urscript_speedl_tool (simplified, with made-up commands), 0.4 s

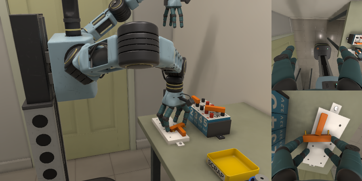R 132 405 747, 0 100 0, -84 0 -55, 65, tips 19 -40 131, 19 42 131, -19 29 131, -19 -28 130. L 188 73 1188, 0 100 0, 26 0 -96, 112, tips 19 66 131, 19 -66 131, -19 -66 131, -19 66 131. Base. Camera 434, -1 34 94, 100 2 0

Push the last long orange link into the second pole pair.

right: speedl(in_tool([-0.003, 0.000, -0.022, 0.00, 0.00, 0.00]), a=5)
right: rq_move(138)
right: set_thumb([0.000, -0.006, 0.000])
right: set_index([0.000, 0.013, 0.000])
right: set_middle([0.000, 0.011, 0.000])
right: set_ring([0.000, -0.011, -0.001])
left: speedl(in_tool([0.000, 0.000, 0.000, 0.00, 0.00, 0.00]), a=5)
left: rq_move(0)
left: set_thumb([0.000, 0.000, 0.000])
left: set_index([0.000, 0.000, 0.000])
left: set_middle([0.000, 0.000, 0.000])
left: set_ring([0.000, 0.000, 0.000])
set_base([0.000, 0.000, 0.000])
